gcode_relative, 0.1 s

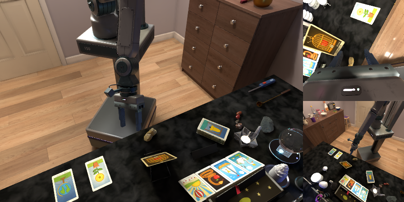R 547 318 101, 47 18 -86, -22 -92 -31, 68. Camera 980 528 692, -69 -20 -70, -29 96 0

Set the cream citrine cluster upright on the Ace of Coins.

G91 G1 X-12.8 Y14.5 Z-2.4 A-3.1 B0.2 C-2.5 S68.2
